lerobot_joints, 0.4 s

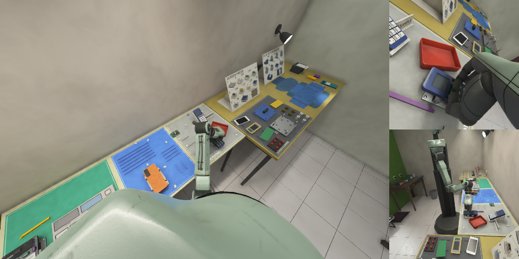R joints -39 15 101 -30 -93 49, 565 274 47, 0 0 -100, 95 -30 0, 2, tips 22 41 129, 24 70 131, 8 54 75, -13 52 68. Torso joints 614. Base. Head 40 52. Camera 88 49 805, 47 40 -78, 64 -76 0
{"j1.pos": -38.9, "j2.pos": 14.7, "j3.pos": 101.1, "j4.pos": -30.0, "j5.pos": -92.5, "j6.pos": 48.6, "grip.pos": 2, "thumb_x.pos": 22.5, "thumb_y.pos": 41.1, "thumb_z.pos": 128.6, "index_x.pos": 24.4, "index_y.pos": 70.3, "index_z.pos": 130.8, "middle_x.pos": 8.1, "middle_y.pos": 53.7, "middle_z.pos": 75.2, "ring_x.pos": -13.4, "ring_y.pos": 52.0, "ring_z.pos": 67.7, "t1.pos": 613.7, "forward.pos": 0.0, "left.pos": 0.0, "turn_left.pos": 0.0, "pan.pos": 40.1, "tilt.pos": 51.6}

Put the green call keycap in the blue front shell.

{"j1.pos": -35.9, "j2.pos": 13.3, "j3.pos": 102.9, "j4.pos": -22.6, "j5.pos": -90.2, "j6.pos": 47.3, "grip.pos": 1, "thumb_x.pos": 23.1, "thumb_y.pos": 46.2, "thumb_z.pos": 126.5, "index_x.pos": 25.1, "index_y.pos": 65.6, "index_z.pos": 128.6, "middle_x.pos": 8.1, "middle_y.pos": 53.6, "middle_z.pos": 75.8, "ring_x.pos": -13.3, "ring_y.pos": 51.3, "ring_z.pos": 68.0, "t1.pos": 613.7, "forward.pos": 0.0, "left.pos": 0.0, "turn_left.pos": 0.0, "pan.pos": 40.1, "tilt.pos": 51.6}
